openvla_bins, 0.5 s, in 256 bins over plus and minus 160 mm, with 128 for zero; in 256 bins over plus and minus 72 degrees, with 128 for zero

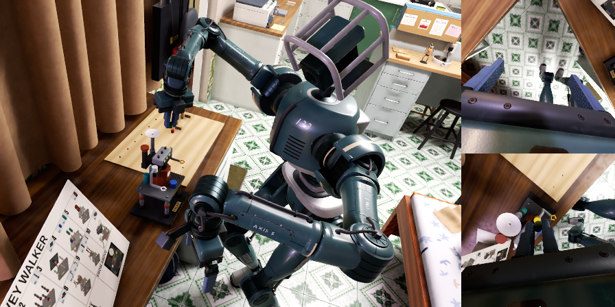R -193 -98 1062, -24 66 71, 82 -25 51, 14. L -69 238 720, -15 77 62, -37 -62 69, 110. Base. Camera 930, 15 -77 -62

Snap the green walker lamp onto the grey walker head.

117 171 127 128 128 128 1 128 128 128 128 128 128 255 128 128 128
